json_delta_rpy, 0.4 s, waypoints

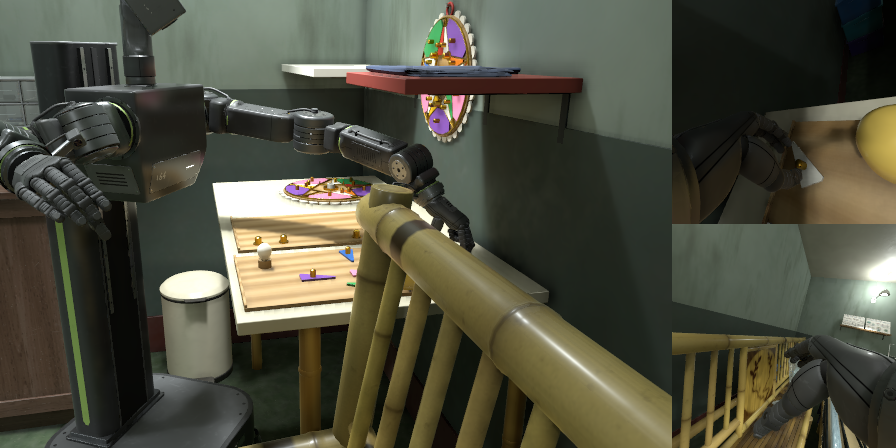R 390 -577 258, 72 1 -69, 53 -65 54, 81, tips 13 -10 103, 18 89 104, 3 90 105, -11 90 102, -24 88 86. L 726 20 48, 0 0 -100, -97 23 0, 31, tips 13 -17 104, 20 -61 105, 5 -61 105, -8 -34 55, -18 -33 50. Base. Camera 815 -1084 437, -27 92 -29, 96 29 1

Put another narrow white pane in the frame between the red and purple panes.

{"right": {"position": {"x": -0.1, "y": 0.2, "z": 0.1}, "index": {"index_x": 0.0, "index_y": -0.1, "index_z": 0.0}, "middle": {"middle_x": 0.0, "middle_y": -0.1, "middle_z": 0.0}, "ring": {"ring_x": 0.0, "ring_y": -0.1, "ring_z": 0.0}}, "left": {"position": {"x": -4.0, "y": 1.0, "z": -16.2}, "grip": 0.24, "thumb": {"thumb_x": 0.0, "thumb_y": -5.0, "thumb_z": 0.0}, "index": {"index_x": 0.0, "index_y": 6.8, "index_z": 0.0}, "middle": {"middle_x": 0.0, "middle_y": 7.3, "middle_z": 0.0}, "ring": {"ring_x": 0.0, "ring_y": 0.0, "ring_z": 0.1}, "little": {"little_x": 0.2, "little_y": 0.0, "little_z": -0.5}}, "base": {"forward": -0.2, "left": 0.0, "turn_left": 0.0}}
